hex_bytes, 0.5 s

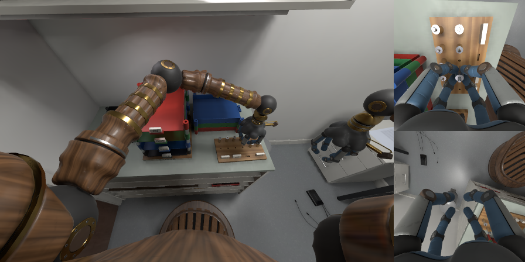R 592 552 275, 9 99 -10, -89 12 43, 38, tips 0 -29 179, 28 0 179, 0 29 179, -29 0 179. L 291 666 416, 1 100 0, 76 0 -65, 13, tips 0 17 178, 16 0 177, 0 -16 177, -17 0 177. Base. Head 5 54. Camera 764, 0 81 59, 100 0 0

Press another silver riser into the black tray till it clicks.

8018047FD800800800CE08008008008008008008008008008008008005D95773CA6A08BE7C1FFF8007CB7CE7B28007B38008617AD8567FF7AE800800800800800
